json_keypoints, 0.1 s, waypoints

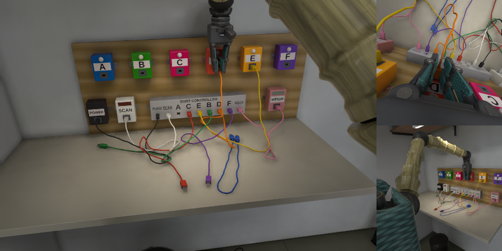R 335 -956 276, 1 -4 -100, 98 18 0, 16. Base. Camera 386 39 527, 6 -89 -44, -100 -6 -3
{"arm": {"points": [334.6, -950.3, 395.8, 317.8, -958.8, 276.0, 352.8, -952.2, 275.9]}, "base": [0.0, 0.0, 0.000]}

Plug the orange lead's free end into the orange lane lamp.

{"arm": {"points": [335.0, -946.9, 393.1, 326.0, -955.8, 273.4, 345.7, -952.1, 273.3]}}
